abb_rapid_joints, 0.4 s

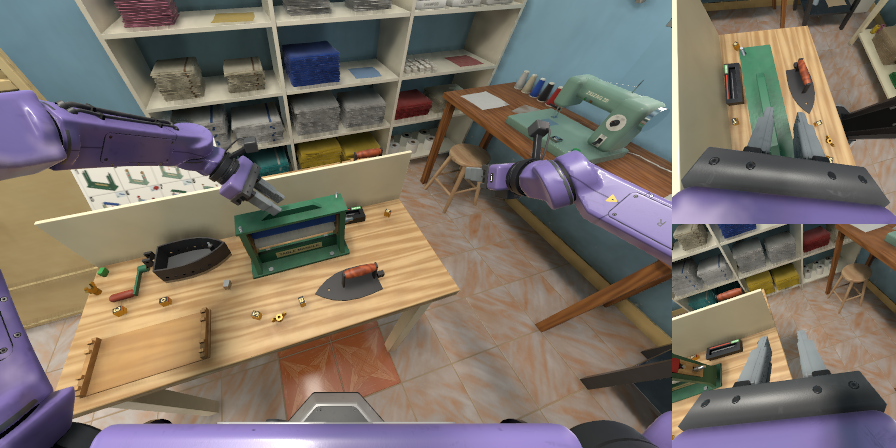R joints 135 79 48 115 51 48 30, 604 -349 324, 82 9 -57, 11 -99 0, 38. L joints 140 19 11 90 42 -67 86, 550 147 273, -1 -66 -75, -100 7 -4, 30. Torso joints 833. Base. Head 0 50. Camera 128 0 704, 64 0 -77, 0 -100 0
T_ROB_R: MoveAbsJ [135.1,79.2,47.5,115.5,51.3,48.5,29.8], vmax, fine, tool0;
T_ROB_R: g_MoveTo 37.9;
T_ROB_L: MoveAbsJ [140.4,18.6,10.6,90.1,42.5,-67.0,86.4], vmax, fine, tool0;
T_ROB_L: g_MoveTo 29.9;
Set_torso [832.9];
Set_base [0.0,0.0,0.0];
Set_head [0.0,50.3];

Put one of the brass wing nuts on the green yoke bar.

T_ROB_L: MoveAbsJ [137.7,15.8,13.1,84.3,37.5,-80.1,82.9], vmax, fine, tool0;
T_ROB_L: g_MoveTo 32.9;
